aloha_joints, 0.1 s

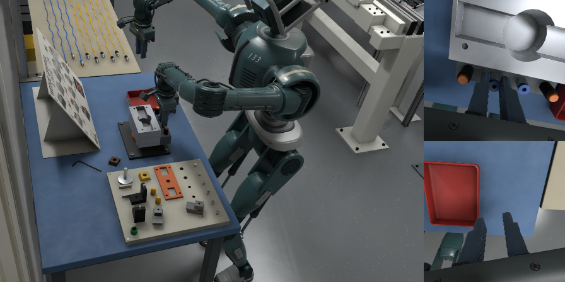R joints 107 74 -99 115 -83 94 -156, 392 -341 164, 1 0 -100, 29 -96 0, 24. L joints 101 10 -109 101 98 -72 88, 385 -22 74, 0 0 -100, 0 -100 0, 15. Torso joints 413. Base. Camera 821 1250 1155, -34 -68 -65, -93 34 13
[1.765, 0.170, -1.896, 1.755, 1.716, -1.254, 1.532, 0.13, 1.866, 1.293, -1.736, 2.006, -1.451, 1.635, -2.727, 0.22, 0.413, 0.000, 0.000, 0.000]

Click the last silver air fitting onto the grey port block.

[1.761, 0.170, -1.899, 1.754, 1.712, -1.251, 1.533, 0.00, 1.866, 1.292, -1.736, 2.006, -1.450, 1.635, -2.727, 0.22, 0.413, 0.000, 0.000, 0.000]
